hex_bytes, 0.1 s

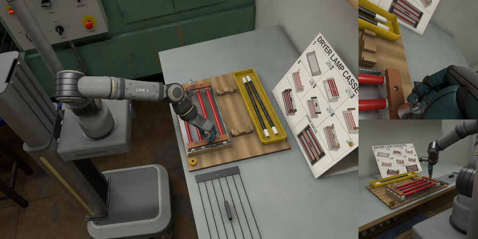R -24 923 652, 2 100 -1, 82 -2 -57, 12, tips 13 27 104, 20 52 105, 5 51 105. Base. Camera 1009, -11 78 62, 99 13 0

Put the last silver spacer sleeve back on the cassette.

80280081B800800800FE1800800800800800800800800800800800800
